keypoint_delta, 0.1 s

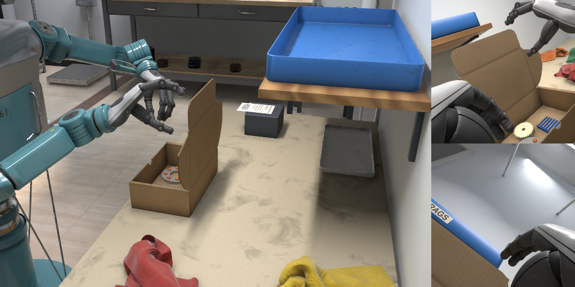R -96 369 944, 95 29 -7, 29 -96 -2, 83, tips 15 -3 125, 21 95 126, 4 96 125. L -164 472 1161, -2 88 -48, -76 30 57, 20, tips 15 -29 125, 21 -64 125, 4 -64 125. Base. Camera 621, 0 43 90, 100 1 0

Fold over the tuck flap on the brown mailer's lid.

R513498505500500500500500500t500500500i500500500m500500500 L546509546495469445514466462t500500501i500500500m500500500 B500500500
